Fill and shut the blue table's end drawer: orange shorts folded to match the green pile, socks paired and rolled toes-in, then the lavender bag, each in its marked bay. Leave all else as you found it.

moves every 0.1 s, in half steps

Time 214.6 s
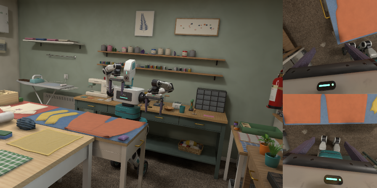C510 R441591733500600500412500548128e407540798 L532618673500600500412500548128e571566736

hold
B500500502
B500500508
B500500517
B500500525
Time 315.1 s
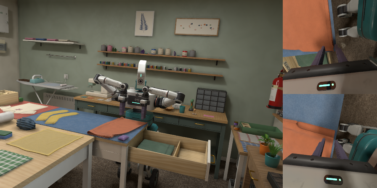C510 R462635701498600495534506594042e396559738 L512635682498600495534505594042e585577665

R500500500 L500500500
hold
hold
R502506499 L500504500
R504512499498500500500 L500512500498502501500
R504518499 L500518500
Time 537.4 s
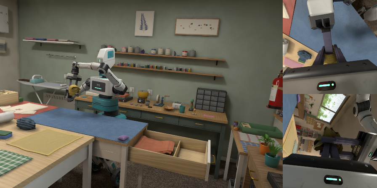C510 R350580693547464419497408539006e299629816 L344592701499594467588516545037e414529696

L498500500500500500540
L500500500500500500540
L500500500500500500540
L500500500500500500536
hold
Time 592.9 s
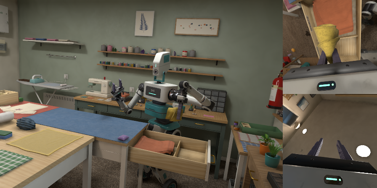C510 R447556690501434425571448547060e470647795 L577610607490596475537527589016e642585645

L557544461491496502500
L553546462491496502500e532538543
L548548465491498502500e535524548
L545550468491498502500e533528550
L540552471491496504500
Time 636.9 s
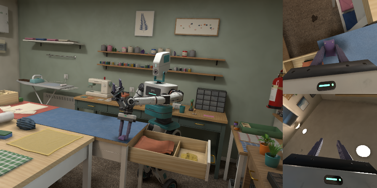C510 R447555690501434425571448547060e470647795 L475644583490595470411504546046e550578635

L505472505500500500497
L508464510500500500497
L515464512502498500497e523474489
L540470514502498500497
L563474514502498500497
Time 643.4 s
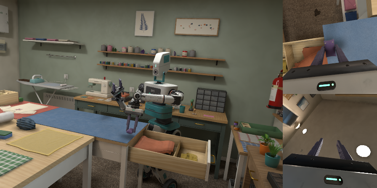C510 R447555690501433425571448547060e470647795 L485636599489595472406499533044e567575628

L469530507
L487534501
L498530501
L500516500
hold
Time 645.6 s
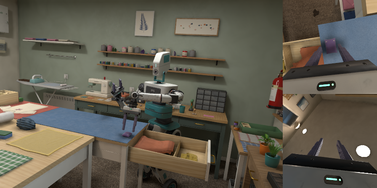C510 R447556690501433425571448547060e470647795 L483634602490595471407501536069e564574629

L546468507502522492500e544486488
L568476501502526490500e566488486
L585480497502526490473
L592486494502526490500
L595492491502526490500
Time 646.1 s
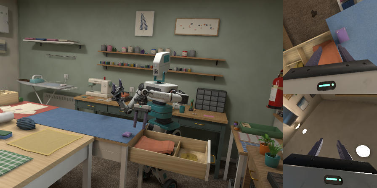C510 R447555690501433425571448547060e470647794 L505629601491596475419507558069e583572625

L589496491502528490500
L582500494502528492500
L580504493504526493500
L580506493504526493500
L580508493504526493500
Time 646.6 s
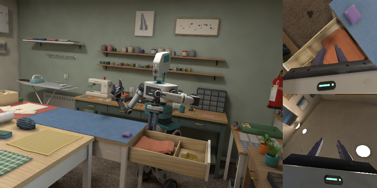C510 R447556690501434425571448547060e470647795 L528629599491597479438511577042e605574626

L580508493502526492500
L581510491502528492500
L582512492504528493500
L582514492504526493500
L581516490502526492500
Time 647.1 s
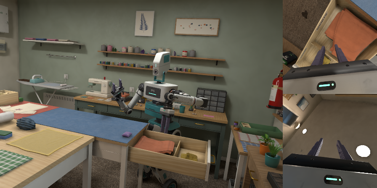C510 R447555690501434425571448547060e470647794 L551633596493598484461512591042e624577632

L581516490502528492500
L581518490504528493500
L581518490504528493500
L581520490502528492500
L579520489502526492500
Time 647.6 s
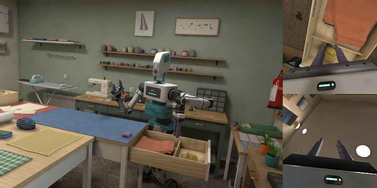C510 R447555690501434425571448547060e470647795 L574638593495599488488512599042e638580641

L579520489502526492500
L579522489502528492500
L578522487503528495500
Re500498500 L576524486503526495500e525510525
L575526488504526493500
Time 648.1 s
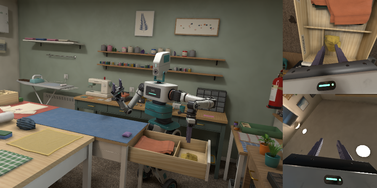C510 R447555690501433425571448547060e470647795 L595644590498600492514509599042e647581650

L573528489505524495500
L571534489507520496500
L561534488507518498500
L548530491507516498500
L536524495505510497500
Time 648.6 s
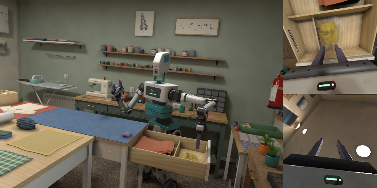C510 R447556690501434425571448547060e470647795 L612653587500600499531501595042e650581653

L526518494502508499500
L515510498
L504502499
hold
hold
L502504500
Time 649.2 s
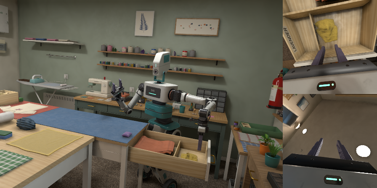C510 R447556690501434425571448547060e470647795 L615655586500600499534501594042e650581653

L506508500
L511512499502500500500
L513516499
L515520498
L517522498
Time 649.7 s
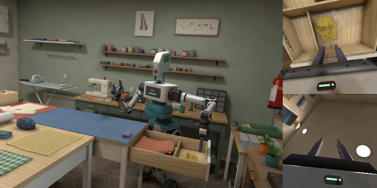C510 R447555690501434425571448547060e470647795 L618658586500600500534500594042e650581653

L513524499500498500500
L510526501
L506526500
L504526499
L504528499
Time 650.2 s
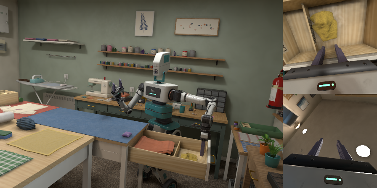C510 R447555690501434425571448547060e470647795 L620666586500600500533500594042e650581653

L502530499
L502528500
L504528501
L502530500
L500530500
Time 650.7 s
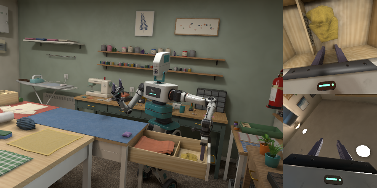C510 R447555690501434425571448547060e470647795 L621674586500600500533500594042e648581651

L498530500
L498530500
L493524502
L486516505
L480508507
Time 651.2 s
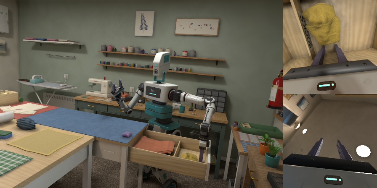C510 R447555690501434425571448547060e470647795 L619681586500600500533500594042e646581648

L475502510
L473500510
L473500510
L475500508
L480500507
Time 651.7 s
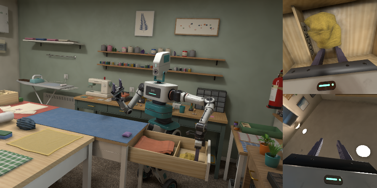C510 R447555690501434425571448547060e470647795 L612681589501600500533500594042e645581648

L484500506
L489500503
hold
hold
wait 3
L498500501
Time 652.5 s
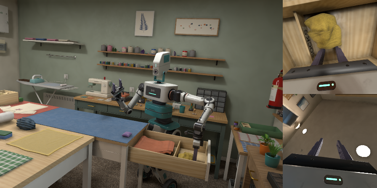C510 R447555690501433425571448547060e470647795 L610681590500600500533500594042e645581647

L496500501
L494500500
L491500502
L491498504
L488498505
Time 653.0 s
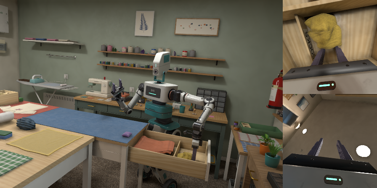C510 R447555690501434425571448547060e470647795 L608681590500600500533500594042e644581647

L488500505
L489502503
L489500503
L488500505
L488500505
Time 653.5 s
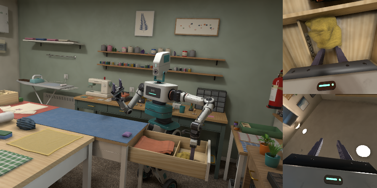C510 R447555690501434425571448547060e470647795 L605681591500600500533500594042e644581646

L491500502
L493500502
hold
L498500501500502500500
hold
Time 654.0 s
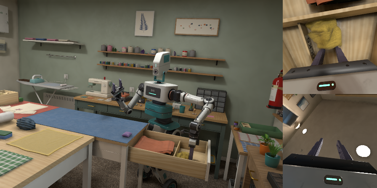C510 R447555690501434425571448547060e470647795 L603681592500600500534500594042e644581646

hold
hold
L516498494
L530494489500498502500e508504510
L526476488e511506515
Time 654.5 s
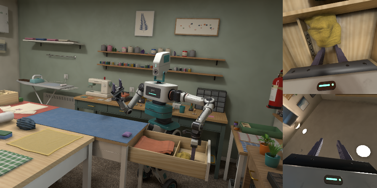C510 R447556690501434425571448547060e470647795 L607680591500600500533500594042e645581647

L512456486
L500444485500492502500
L496444484501484502500
L491454487501476504500
L486466490500470506500
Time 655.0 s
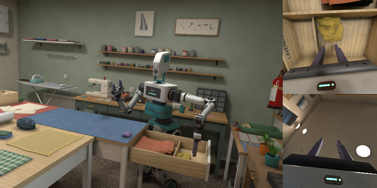C510 R447556690501433425571448547060e470647795 L606666587496600500519501598042e647581649

L485472492500470506500
L485476492499470506505
L484480492499468506500
L483482494500468506508
L483484496500468506500
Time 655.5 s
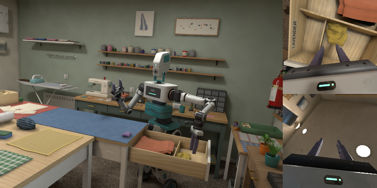C510 R447556690501433425571448547060e470647795 L602660585491600498489501599050e647581650

L483484496500470506504
L483486496500470506500
L481488495500468506503
L483488494499468506500
L483488494497470503504
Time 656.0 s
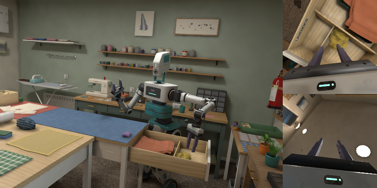C510 R447555690501433425571448547060e470647795 L597656583486599494459500591061e647581650

L483488494497470503500e498506501
L481490493497468503503e498508500
L483490494497468503500
L481490495499468504504
L481492493499468504500
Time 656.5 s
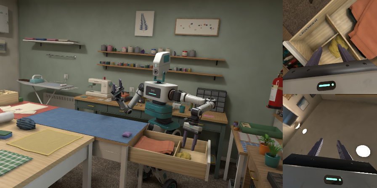C510 R447555690501433425571448547060e470647795 L592653582486598488435500576068e647582650

L481494495498470501500
L483494496498474501500
L484494496500478502503
L490496498500482502500
L494498499498488501500
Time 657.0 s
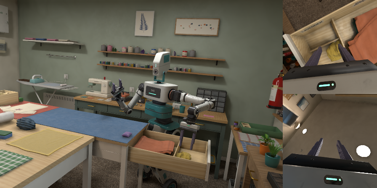C510 R447556690501434425571448547060e470647795 L588652581488598483418500558071e646581648

L496500499
L498502501500498500500
hold
hold
L487494501500500500503
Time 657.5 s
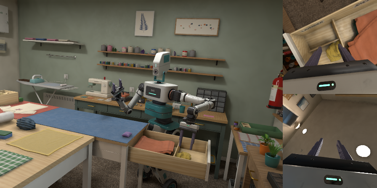C510 R447555690501433425571448547060e470647795 L587652581488598482417500556071e646581648

L470486503500498500500
L453480505498496500500
L441476506496494501500
L426470508496492501500
L415468511498490501500
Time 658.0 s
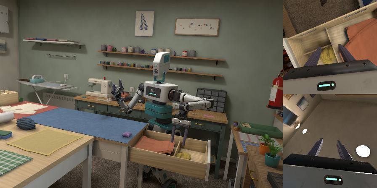C510 R447555690501433425571448547060e470647795 L571645583489597479414501552074e640580643

L408468512496492501500
L408470514496492501500
L408472514496490501500
L407474516496490501500e433484464
L407476518498492501500e432478468
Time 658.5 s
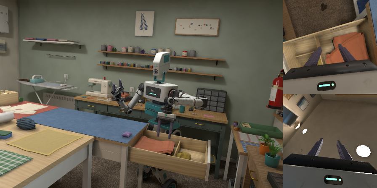C510 R447555690501433425571448547060e470647795 L545637587490596474410503543074e623577632

L407478518498494501500
L406480520498494501500
L406482522499494504500
L406482522499496504500
L405482524499496504500
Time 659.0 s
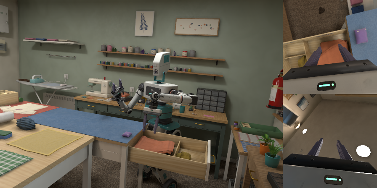C510 R447555690501433425571448547060e470647795 L521632592490596473408502539074e601573626

L405484524499494504500
L406488522497494503500
L406494522498496501500e414488505
L410502521500496502500e411488510
L421512517
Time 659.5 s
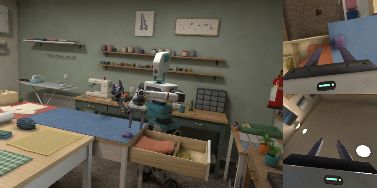C510 R447556690501434425571448547060e470647795 L493630599490595471406500534074e576570626

L434520514
L452520511
L465516508
L481508503
hold
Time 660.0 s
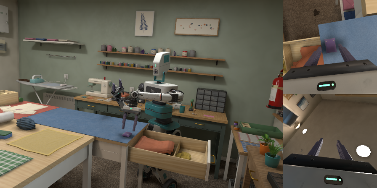C510 R447556690501433425571448547060e470647795 L483634602490595471406500534074e564572629

hold
hold
L498506500
L496510499
L494514499
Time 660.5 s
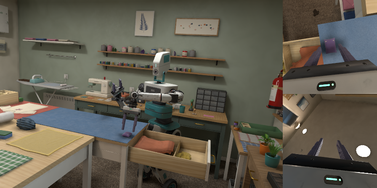C510 R447555690501434425571448547060e470647795 L482636602489595471406500534074e564572629

L495518497498500500500
L495522495
L495522495
L497522495
L497520495
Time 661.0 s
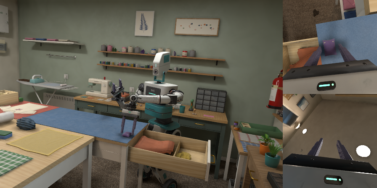C510 R447555690501434425571448547060e470647795 L481642600490595471406500534074e562575630

L499516498
L499512498
hold
L500502500
hold
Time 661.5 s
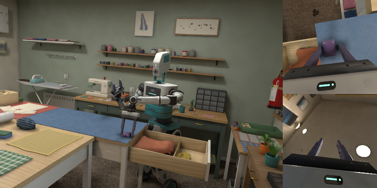C510 R447555690501434425571448547060e470647795 L481644600490595471406500534074e562577630

hold
L500500500500500500497
hold
hold
L500500500500500500497
hold
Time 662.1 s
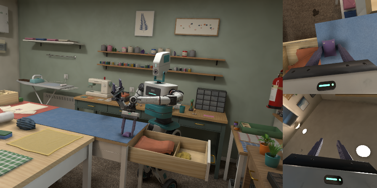C510 R447555690501434425571448547060e470647795 L481644600490595471406500534068e562577630

L500500500500500500497
hold
L500500500500500500497
hold
L500500500500500500497
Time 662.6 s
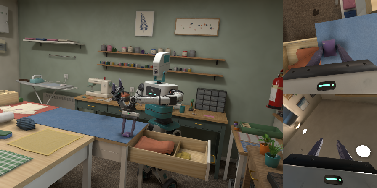C510 R447555690501434425571448547060e470647795 L481644600490595471406500534062e562577630

hold
L500500500500500500497
hold
L500500500500500500497
hold
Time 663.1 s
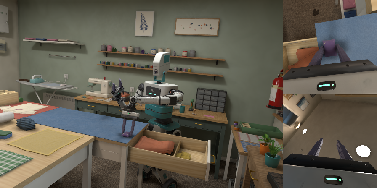C510 R447555690501434425571448547060e470647795 L481644600490595471406500534054e562577630

L500500500500500500497
hold
L500500500500500500497
L500500500500500500497
L500500500500500500497
L500500500500500500497
L500500500500500500497
L500500500500500500497
L500500500500500500497
L500500500500500500497
L500500500500500500497
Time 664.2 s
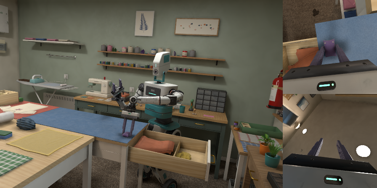C510 R447555690501434425571448547060e470647795 L481644600490595471406500534048e562577630

L500500500500500500497
L500500500500500500497
L500500500500500500497
L500496500500500500497
L500484500500500500497
L502472499500500500497
L507468498500500500497
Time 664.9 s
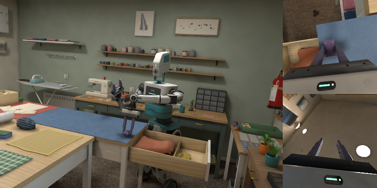C510 R447555690501433425571448547060e470647795 L481640600490595470406500534046e562575630

L516470496502500500497e516480496
L536476488502500500497
L557480479500500500497
L575486473500500500497
L582490469500500500497
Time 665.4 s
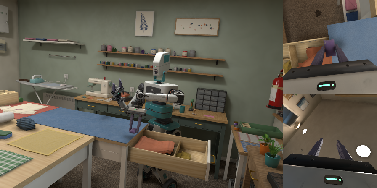C510 R447556690501434425571448547060e471647795 L493634596489595471406500534045e575572626

L582496471500500500497
L575500473500500498497e571500495
L573502473500500498497e560496499
L573504473500498498497
L572508475500498500497
